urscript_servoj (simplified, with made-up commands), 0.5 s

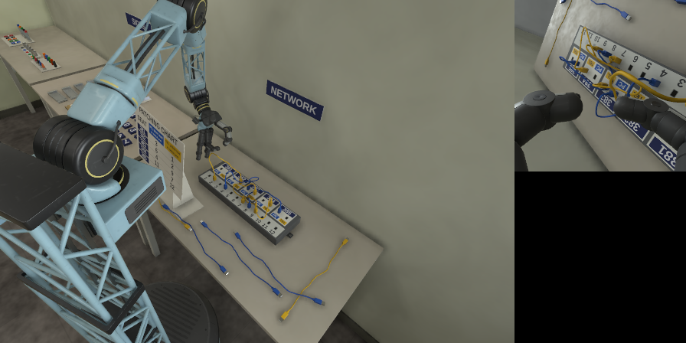R joints 0 61 16 98 -51 78 -39, 605 -54 254, -40 -69 -60, -17 70 -69, 28, tips 0 -29 157, 30 124 157, 0 23 159, -30 124 157. Torso joints 772. Base. Camera -250 -558 1050, 68 26 -69, 41 -91 6
servoj([0.0064, 1.0617, 0.2839, 1.7098, -0.8923, 1.3567, -0.6873])
rq_move(208)
set_thumb([0.000, -0.029, 0.157])
set_index([0.030, 0.124, 0.157])
set_middle([0.000, 0.023, 0.159])
set_ring([-0.030, 0.124, 0.157])
set_torso([0.772])
set_base([0.000, 0.000, 0.0000])

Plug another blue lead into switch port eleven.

servoj([0.0222, 0.9255, 0.2020, 1.8181, -0.7687, 1.3032, -0.2256])
rq_move(210)
set_thumb([0.000, -0.026, 0.158])
set_index([0.030, 0.125, 0.157])
set_middle([0.000, 0.024, 0.160])
set_ring([-0.030, 0.125, 0.157])
